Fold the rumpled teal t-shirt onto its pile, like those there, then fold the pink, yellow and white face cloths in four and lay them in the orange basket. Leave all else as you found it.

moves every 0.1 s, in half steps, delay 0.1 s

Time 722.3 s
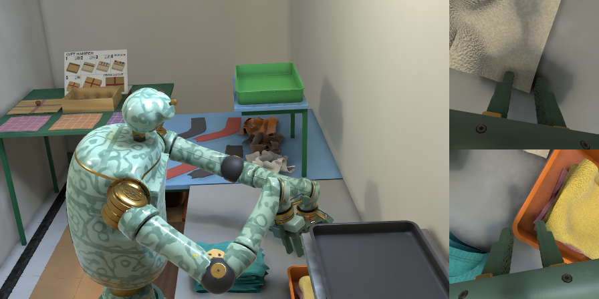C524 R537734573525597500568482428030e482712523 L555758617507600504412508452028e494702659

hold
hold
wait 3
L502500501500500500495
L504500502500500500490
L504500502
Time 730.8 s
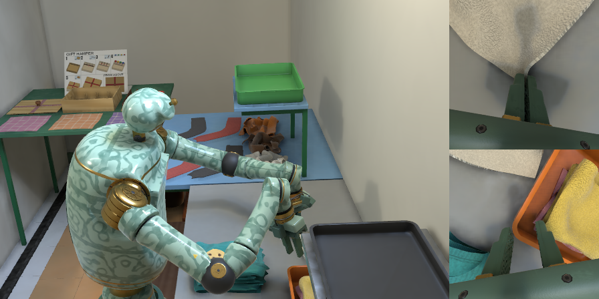C524 R537734573525597500568482428030e482712523 L547754640513599501410512459003e492712690

L472498564500506500500
L467500569500506500500
L470498568
L481500544500502500500
hold
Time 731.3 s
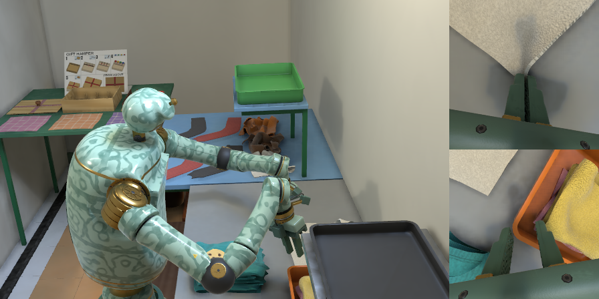C524 R537733573525597500568482429030e482712523 L539753657514599500408513463003e485714708

L497500501
hold
hold
hold
hold
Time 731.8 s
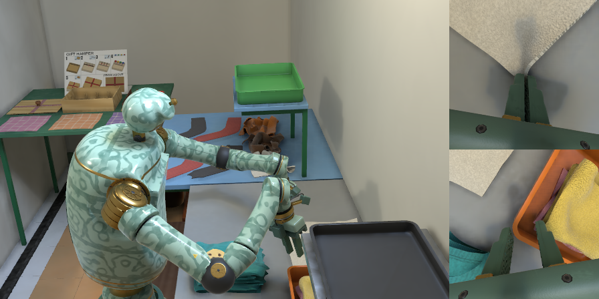C524 R537734573525597500568482428030e482712523 L539754658514599500408513463003e484714710

hold
hold
R499500518497486501500e509488505
R502502533495474504500e516480513
R503502540494470506500
R502504538494470506500
